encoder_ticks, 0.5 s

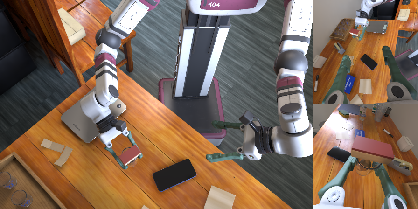R joints 7 40 95 76 -49 140, 530 -327 928, 72 52 -47, 58 -81 0, 41. L joints 68 -3 55 66 -101 118, 538 -89 1087, -23 -78 -58, -96 28 0, 84. Torso joints 812. Camera 810 -269 1841, -46 3 -89, 5 100 1
2132,2502,3134,2918,1491,3637,41,2824,2017,2679,2794,899,3386,84,812

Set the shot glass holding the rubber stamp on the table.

2108,2419,2942,2690,1756,3788,32,2829,2026,2682,2805,892,3391,84,812
